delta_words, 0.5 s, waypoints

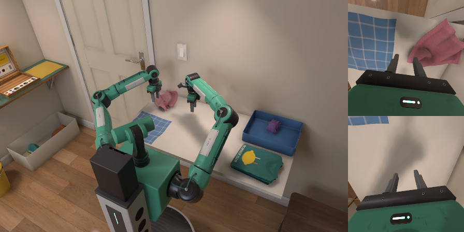R 68 1051 1383, 0 100 -1, 33 1 94, 44. L -183 1062 1521, -1 100 1, 52 -1 85, 41. Base. Camera 1952, -3 63 78, 100 5 0

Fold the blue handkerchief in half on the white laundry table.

R left 85 down 10 away 33 cw 11 close 4 L right 0 B500500500
